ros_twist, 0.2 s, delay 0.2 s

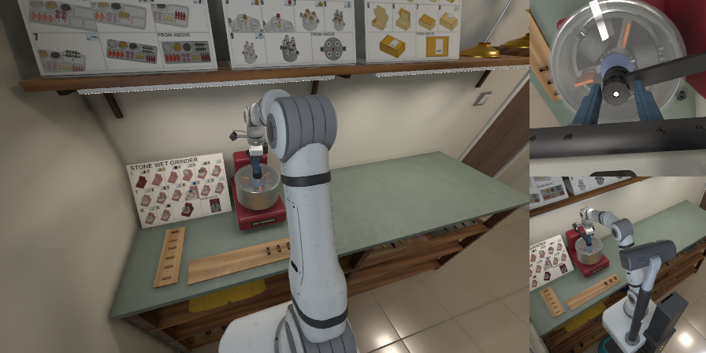R 618 -11 275, 0 0 -100, 97 -23 0, 40. Base. Camera 6 127 731, 75 -21 -63, -27 -96 0

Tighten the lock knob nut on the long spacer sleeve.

twist: {linear: {x: 0.000, y: 0.000, z: 0.000}, angular: {x: 0.00, y: -0.01, z: 0.55}}
gripper: {position: 0.021}
cmd_vel: {linear: {x: 0.000, y: 0.000}, angular: {z: 0.00}}
